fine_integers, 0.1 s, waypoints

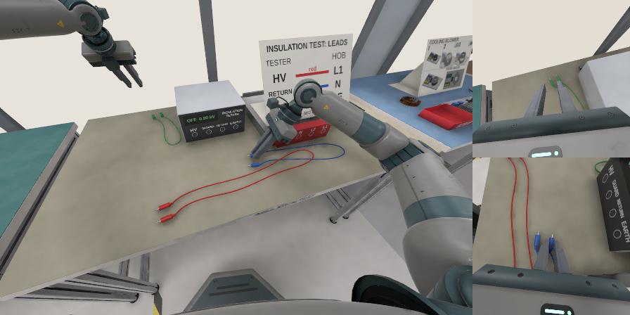R 547 -126 27, -3 49 -87, 100 6 0, 13. L 816 330 200, 54 6 -84, 11 -99 0, 30. Base. Camera 136 -8 455, 68 -7 -73, -10 -99 0
54677,-12595,2738,-18644,-19837,-4960,1257,81610,32976,19963,-29791,-1586,-8855,2975,0,0,0

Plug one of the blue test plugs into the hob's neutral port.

54572,-18375,8016,-21554,-17287,-5720,2,81571,32973,19994,-29788,-1585,-8859,2975,6,70,-5
